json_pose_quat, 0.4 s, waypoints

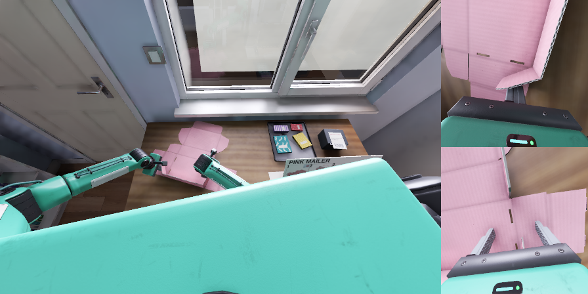R 439 -16 16, 16 -8 -98, -47 -88 0, 90. L 516 248 26, 12 -15 -98, -87 46 -18, 0. Base. Head -12 60. Camera 115 -13 865, 49 -10 -87, -21 -98 0
{"right": {"position": [0.439, -0.016, 0.016], "rotation": [0.022, 0.967, -0.239, 0.088], "gripper": 0.090}, "left": {"position": [0.516, 0.248, 0.026], "rotation": [0.014, -0.510, 0.854, -0.098], "gripper": 0.000}, "base": [0.000, 0.000, 0.000], "head": [-0.210, 1.049]}

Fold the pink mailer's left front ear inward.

{"right": {"position": [0.439, -0.015, 0.001]}, "left": {"position": [0.502, 0.192, 0.026], "rotation": [-0.023, -0.511, 0.855, -0.089]}}
